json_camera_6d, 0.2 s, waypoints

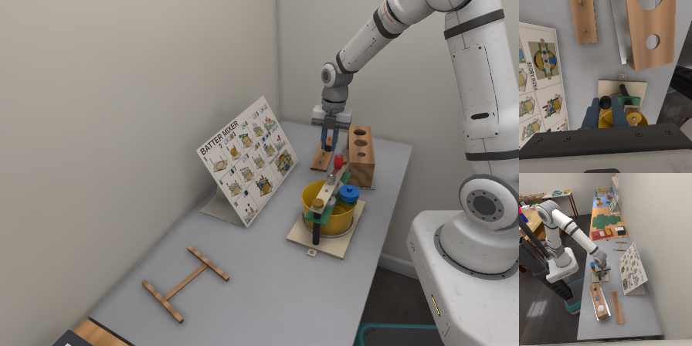R 215 -85 1024, 1 84 55, 94 19 -30, 19. Base. Camera 741, -7 -80 -60
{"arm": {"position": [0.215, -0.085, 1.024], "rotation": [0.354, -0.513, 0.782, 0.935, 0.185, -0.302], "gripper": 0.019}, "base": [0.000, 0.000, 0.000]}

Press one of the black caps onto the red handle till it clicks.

{"arm": {"position": [0.218, -0.106, 0.969], "rotation": [0.330, -0.484, 0.810, 0.944, 0.176, -0.280], "gripper": 0.000}, "base": [0.000, 0.000, 0.000]}
